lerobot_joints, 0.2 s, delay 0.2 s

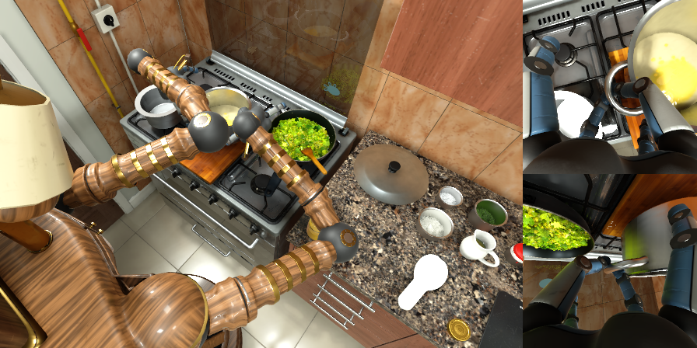R joints 27 75 -75 114 50 -80 10, 740 85 1054, 57 37 -73, 16 82 55, 2, tips 0 -11 180, 125 0 172, 6 10 178, -125 0 172. L joints -37 101 89 119 -68 -88 36, 706 383 1050, 51 -10 -85, 40 -85 35, 0, tips 0 12 174, 115 0 177, 0 0 173, -124 0 174. Torso joints 254. Camera 121 -443 1946, 43 35 -83, 62 -79 -1
{"right_j1.pos": 27.1, "right_j2.pos": 75.4, "right_j3.pos": -74.7, "right_j4.pos": 113.9, "right_j5.pos": 49.6, "right_j6.pos": -80.4, "right_j7.pos": 10.3, "right_grip.pos": 1, "right_thumb_x.pos": 0.0, "right_thumb_y.pos": -11.1, "right_thumb_z.pos": 179.6, "right_index_x.pos": 125.0, "right_index_y.pos": 0.0, "right_index_z.pos": 172.3, "right_middle_x.pos": 5.6, "right_middle_y.pos": 10.3, "right_middle_z.pos": 178.1, "right_ring_x.pos": -124.9, "right_ring_y.pos": 0.0, "right_ring_z.pos": 172.3, "left_j1.pos": -36.9, "left_j2.pos": 100.8, "left_j3.pos": 88.8, "left_j4.pos": 119.1, "left_j5.pos": -68.3, "left_j6.pos": -88.3, "left_j7.pos": 36.2, "left_grip.pos": 0, "left_thumb_x.pos": 0.0, "left_thumb_y.pos": 11.9, "left_thumb_z.pos": 174.4, "left_index_x.pos": 115.3, "left_index_y.pos": 0.1, "left_index_z.pos": 177.1, "left_middle_x.pos": 0.0, "left_middle_y.pos": -0.2, "left_middle_z.pos": 173.4, "left_ring_x.pos": -124.1, "left_ring_y.pos": -0.2, "left_ring_z.pos": 174.1, "t1.pos": 254.4}

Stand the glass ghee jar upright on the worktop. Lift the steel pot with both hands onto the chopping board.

{"right_j1.pos": 28.0, "right_j2.pos": 72.7, "right_j3.pos": -77.4, "right_j4.pos": 113.9, "right_j5.pos": 46.8, "right_j6.pos": -78.6, "right_j7.pos": 10.1, "right_grip.pos": 0, "right_thumb_x.pos": 0.0, "right_thumb_y.pos": 8.6, "right_thumb_z.pos": 167.7, "right_index_x.pos": 137.6, "right_index_y.pos": 0.0, "right_index_z.pos": 164.7, "right_middle_x.pos": -0.2, "right_middle_y.pos": -14.5, "right_middle_z.pos": 162.2, "right_ring_x.pos": -135.9, "right_ring_y.pos": 0.0, "right_ring_z.pos": 165.3, "left_j1.pos": -36.4, "left_j2.pos": 98.7, "left_j3.pos": 91.8, "left_j4.pos": 119.3, "left_j5.pos": -65.2, "left_j6.pos": -87.1, "left_j7.pos": 35.2, "left_grip.pos": 0, "left_thumb_x.pos": 0.0, "left_thumb_y.pos": 1.6, "left_thumb_z.pos": 167.8, "left_index_x.pos": 115.5, "left_index_y.pos": 0.1, "left_index_z.pos": 177.0, "left_middle_x.pos": 0.4, "left_middle_y.pos": 17.1, "left_middle_z.pos": 160.5, "left_ring_x.pos": -130.0, "left_ring_y.pos": -0.2, "left_ring_z.pos": 170.3, "t1.pos": 254.3}
